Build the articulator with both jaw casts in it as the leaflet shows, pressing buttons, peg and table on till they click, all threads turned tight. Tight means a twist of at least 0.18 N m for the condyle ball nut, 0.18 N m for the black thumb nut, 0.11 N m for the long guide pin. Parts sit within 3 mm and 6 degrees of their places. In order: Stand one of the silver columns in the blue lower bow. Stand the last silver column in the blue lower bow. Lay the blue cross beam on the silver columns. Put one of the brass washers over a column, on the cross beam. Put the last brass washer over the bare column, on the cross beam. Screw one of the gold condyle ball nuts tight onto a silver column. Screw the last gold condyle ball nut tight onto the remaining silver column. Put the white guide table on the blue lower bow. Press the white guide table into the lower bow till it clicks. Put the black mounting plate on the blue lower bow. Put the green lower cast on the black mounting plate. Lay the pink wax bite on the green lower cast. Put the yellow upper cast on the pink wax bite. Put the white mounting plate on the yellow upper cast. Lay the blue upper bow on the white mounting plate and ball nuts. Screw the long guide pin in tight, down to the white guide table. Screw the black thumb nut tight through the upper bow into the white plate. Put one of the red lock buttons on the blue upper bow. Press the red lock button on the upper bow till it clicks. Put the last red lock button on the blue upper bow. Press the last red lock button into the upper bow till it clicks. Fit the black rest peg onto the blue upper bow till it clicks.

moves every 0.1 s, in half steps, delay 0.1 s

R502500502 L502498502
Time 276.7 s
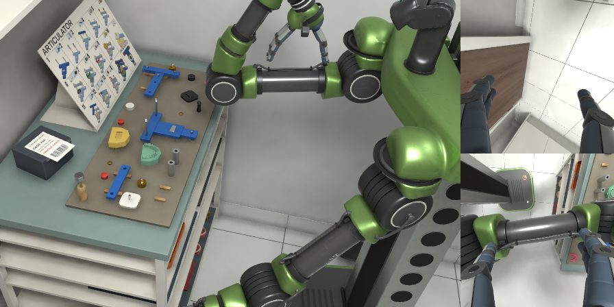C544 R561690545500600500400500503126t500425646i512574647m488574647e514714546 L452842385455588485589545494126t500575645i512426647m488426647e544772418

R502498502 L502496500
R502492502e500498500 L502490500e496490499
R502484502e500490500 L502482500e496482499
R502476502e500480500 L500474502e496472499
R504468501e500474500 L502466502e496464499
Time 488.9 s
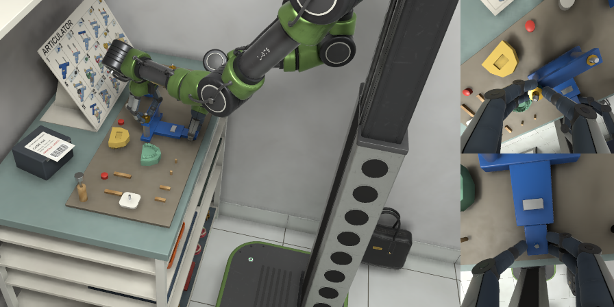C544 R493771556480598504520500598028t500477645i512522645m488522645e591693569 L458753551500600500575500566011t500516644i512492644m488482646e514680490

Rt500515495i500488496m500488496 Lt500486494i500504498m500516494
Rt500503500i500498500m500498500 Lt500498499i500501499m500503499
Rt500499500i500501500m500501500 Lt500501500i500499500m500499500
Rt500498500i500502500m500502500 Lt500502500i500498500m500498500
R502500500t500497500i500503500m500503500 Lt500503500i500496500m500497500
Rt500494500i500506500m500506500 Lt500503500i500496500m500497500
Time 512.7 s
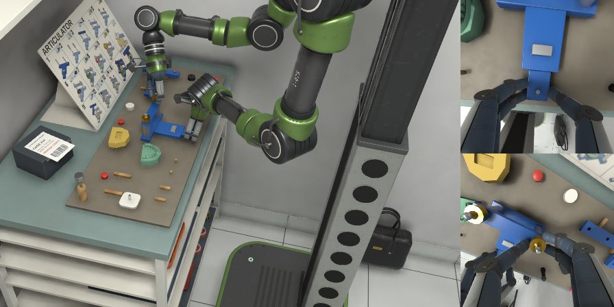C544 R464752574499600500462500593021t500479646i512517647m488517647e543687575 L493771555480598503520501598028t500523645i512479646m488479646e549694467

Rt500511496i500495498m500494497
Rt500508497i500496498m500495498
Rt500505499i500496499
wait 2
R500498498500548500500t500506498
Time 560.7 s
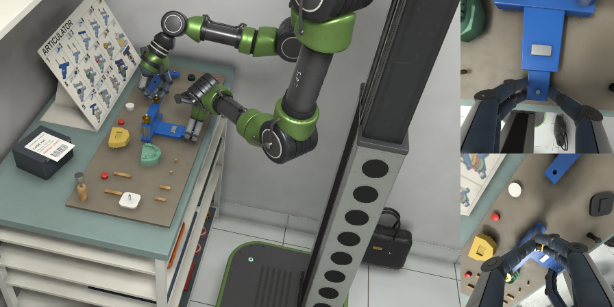C544 R463751575500600500581500558004t500489643i512505643m488516646e562693572 L494771555480598503520501598028t500524645i512479646m488479647e549694467

R507510494500512500500t500504499i500503501m500492498
R507510494500512500500t500503499i500504501m500493498
R507510494500518498500t500502500i500504502
R505510497500524498500i500505502m500494499
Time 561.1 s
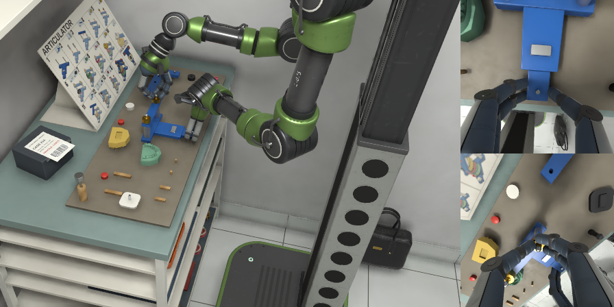C544 R463751575499600500585501553004t500489643i512505643m488516646e563693571 L494771555480598503520501598028t500524645i512479646m488479647e549694467

R505510497500530498500t500501500
R507510496500532498500m500494499
R507510496500532498500t500499500i500506502m500495499
R507510496500532500500t500498501i500507503m500496499
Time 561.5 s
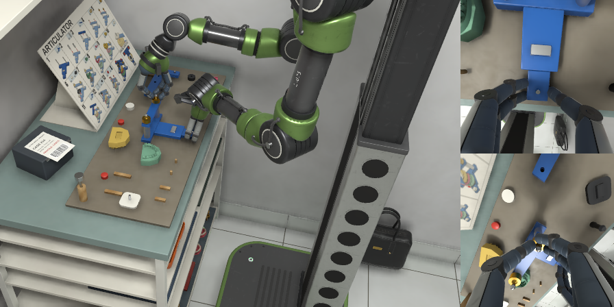C544 R462751575500600500592500539004t500489644i512505643m488516647e564693571 L494771555480598503520501598028t500524645i512479646m488479647e549694467

R507510494500532500500i500508503
R505510497500530500500t500499500i500507503m500495499
R505510497500522498500t500501500i500506503
Rm500495499
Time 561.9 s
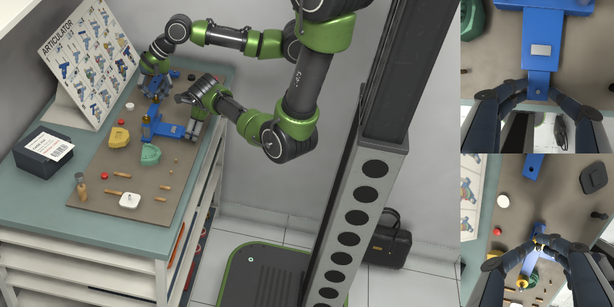C544 R463751575499600500597501524006t500488644i512506643m488516646e566693570 L494771555480598503520501598028t500524645i512479646m488479647e549694468

hold
hold
hold
R502500500500500500500
hold
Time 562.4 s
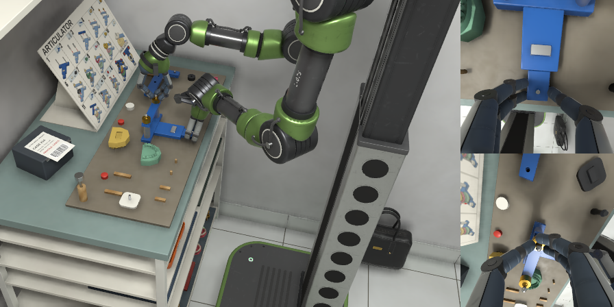C544 R463751575500600500598500520005t500489644i512506643m488516646e566693570 L494771555480598503520501598028t500524645i512479646m488479647e549694468

Rt500501500i500504502m500494499
Rt500502499i500502501m500493498
R502498500t500503499i500501501
hold
Rm500493498
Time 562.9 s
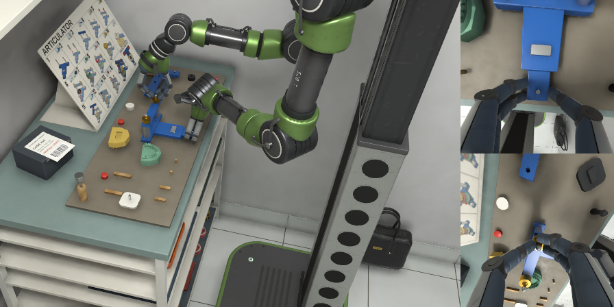C544 R463750575500600500598500520005t500490644i512508644m488515647e566693570 L493771555480598503520501598028t500524645i512479646m488479647e549694468

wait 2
Rt500501500i500502501m500494498
R502500498t500495501i500507502m500500499
Rt500490501i500512502m500505499
Rt500488502i500512502m500507500
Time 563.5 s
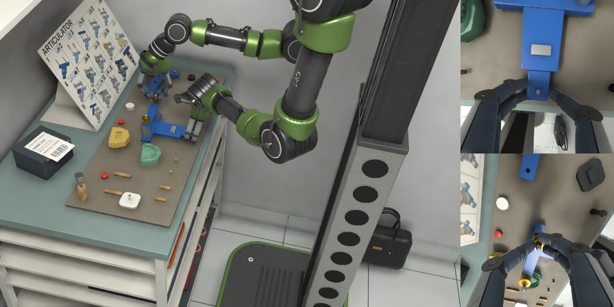C544 R463750575500600500598500520009t500488644i512511645m488515646e566693570 L493771555480598503520501598028t500524645i512479646m488479647e549694468

Rt500492501
hold
Ri500502500m500501500
hold
R504504499500478500500
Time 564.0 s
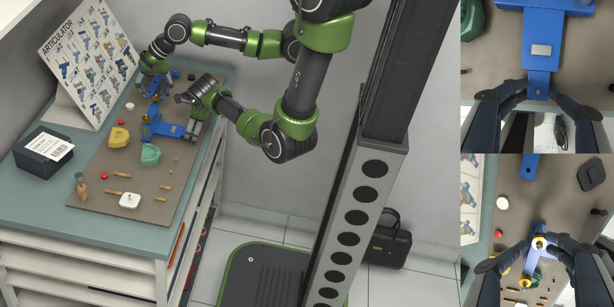C544 R462751575500600500598500520026t500478646i512521647m488521647e566693570 L493771555480598503520501598028t500524645i512479646m488479647e549694467

R505510497500442500500
R506512499500408500500i500499500
R504506497500388500500
R502502498498380502500
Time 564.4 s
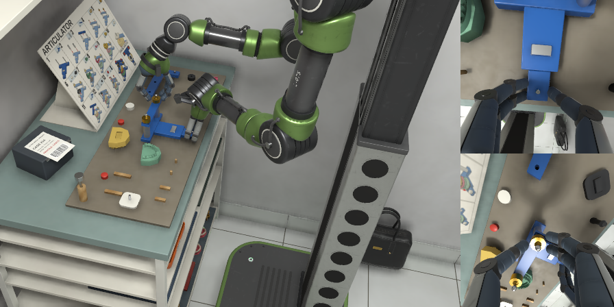C544 R463752574500600500591499542027t500478646i512522647m488521646e565693571 L493771555480598503520501598028t500524645i512479646m488479647e549694468

R500498498498378502500t500501500i500499500
R500498498498398502500t500505500i500495500m500495500
R500496498498430502500i500495500
R502496498498462500500t500501500i500495500 Lt500482494i500516494m500515495
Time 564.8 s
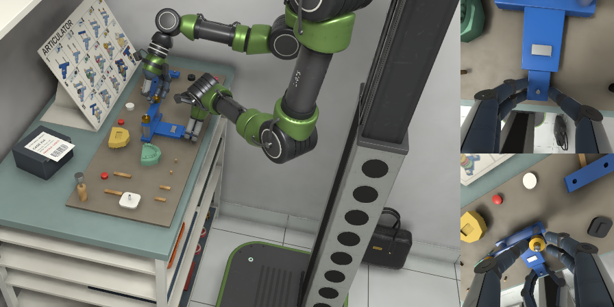C544 R463752574500600500548500588024t500479646i512520647m488521646e556692573 L493771555480598503520501598028t500524645i512479646m488479647e549694467

Rt500501500i500499500m500499500 Lt500483495m500514496
R502498500t500511495i500493497m500493497
Rt500521490i500485493m500486494 Lt500483494i500515494
Rt500523490i500483493m500484494
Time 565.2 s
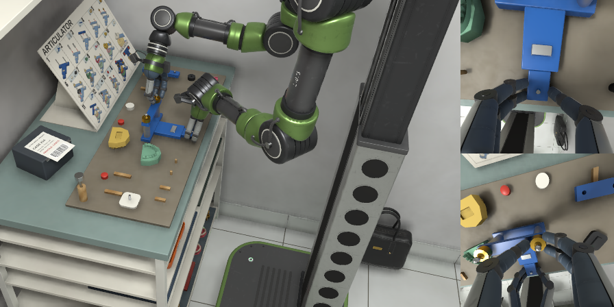C544 R463752574500600499532501595019t500481645i512516647m488517646e554691574 L493771555480598503520501598028t500524645i512479646m488479647e549694467

Ri500485494m500484494
Rt500521490m500483493
Rt500522489i500485493m500481492
Rt500523489i500484493
R502498502500506500500m500480492
R502498502500516500500
R502498502502524500500
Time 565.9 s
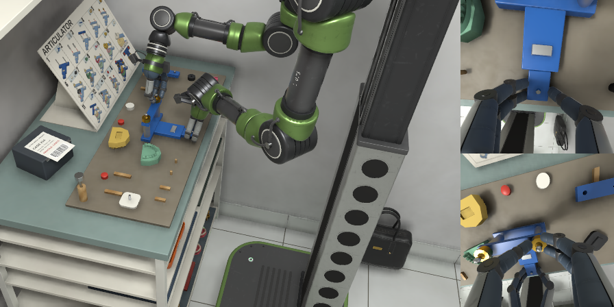C544 R463752574500600499533501595014t500484644i512513645m488517646e553691574 L493771555480598503520501598028t500524645i512479646m488479647e549694467

R502498502502530500500
R502498500500532500500
R504500499500532500500t500518492i500489496m500477490
R504504499500532500500t500518491i500487494m500479491 Lt500481493i500516494m500515495
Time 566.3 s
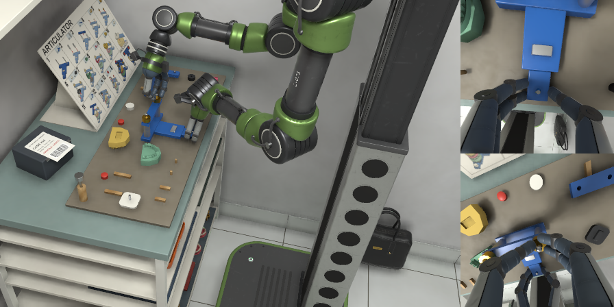C544 R463752575500600500545500589007t500489642i512509644m488517646e556692573 L494771555480598503521501598028t500524645i512479646m488479647e549694467

R504504497500532500500 Lt500479492i500518493m500517494
R504504497500532500500 Lt500476490i500520492m500519493
R505504497500532500500 Lt500475490i500521492m500520493
R505504497500532500500i500491496m500478491
